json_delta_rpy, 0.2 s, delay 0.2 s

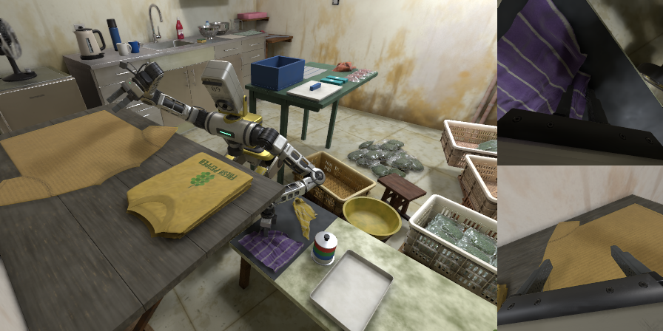R 515 -226 640, 81 -35 -46, -39 -92 1, 110. L 266 348 17, 1 0 -100, -93 -37 -1, 25. Base. Camera 1018 773 1003, -68 -47 -56, -56 83 -2

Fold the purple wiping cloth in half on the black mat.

{"left": {"position": {"x": 3.1, "y": 1.6, "z": 0.0}, "rotation": {"roll": -0.5, "pitch": 0.0, "yaw": 0.0}, "grip": 0.11}}
